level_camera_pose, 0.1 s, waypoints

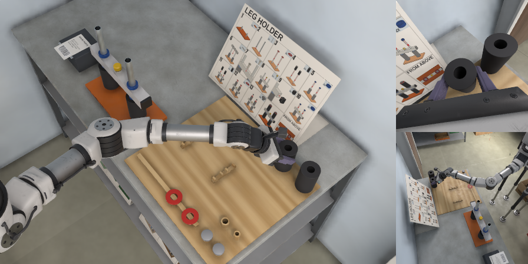R 272 1174 709, 73 67 16, 22 -1 -97, 58. Camera 2039, 0 83 55, 100 0 0
R568793427573567516522499403058

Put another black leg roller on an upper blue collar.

R568788427572567517522501403048
